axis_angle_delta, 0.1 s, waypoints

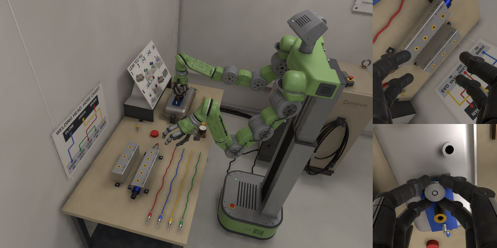R 658 -170 129, 0 0 -100, -98 19 0, 9, tips 19 -12 147, 18 13 147, -18 13 147, -18 -13 147. L 561 395 251, 60 24 -76, 51 62 60, 64, tips 18 40 147, 18 -40 147, -18 -39 146, -18 39 146. Base. Camera 345 1250 1136, 13 -74 -66, -97 -23 7

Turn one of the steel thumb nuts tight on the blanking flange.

right position: -0.1 0.0 0.0; rotation: -0.03 0.08 -1.00 2.2; gripper: 0.0; thumb: 0.0 0.8 0.0; index: 0.0 -0.7 0.0; middle: 0.0 -0.7 0.0; ring: 0.0 0.7 0.0
left position: 0.0 -0.1 0.1; rotation: 0.31 0.95 0.09 0.6; gripper: 6.4; thumb: 0.0 0.0 0.0; index: 0.0 0.0 0.0; middle: 0.0 0.0 0.0; ring: 0.0 0.0 0.0
base: 0.1 0.1 0.0
